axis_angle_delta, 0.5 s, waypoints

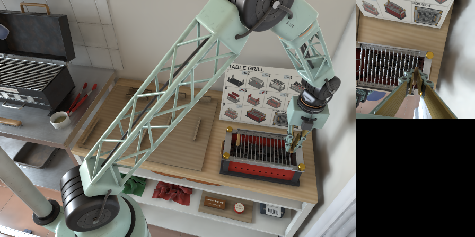R 617 -513 152, 0 2 -100, 20 -98 -2, 10. Base. Camera -176 -402 1054, 61 32 -72, 41 -91 -5

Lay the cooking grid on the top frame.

position: 0.0 0.0 0.0; gripper: 3.4
base: 0.0 0.0 0.0
